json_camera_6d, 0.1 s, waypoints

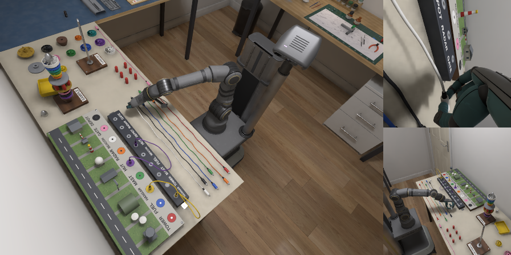R -286 -112 1160, -49 3 87, -78 43 -45, 2, tips 15 28 90, 15 49 92, 5 38 53. Base. Camera 987, 13 -53 -84
{"arm": {"position": [-0.286, -0.112, 1.160], "rotation": [0.393, 0.900, 0.186, -0.781, 0.434, -0.450], "gripper": 0.002, "thumb": [0.015, 0.028, 0.090], "index": [0.015, 0.049, 0.092], "middle": [0.005, 0.038, 0.053]}, "base": [0.000, 0.000, 0.000]}

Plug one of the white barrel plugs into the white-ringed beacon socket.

{"arm": {"position": [-0.285, -0.116, 1.141], "rotation": [0.402, 0.913, 0.070, -0.799, 0.387, -0.461], "gripper": 0.000, "thumb": [0.016, 0.032, 0.088], "index": [0.016, 0.045, 0.090], "middle": [0.005, 0.038, 0.053]}, "base": [0.000, 0.000, 0.000]}
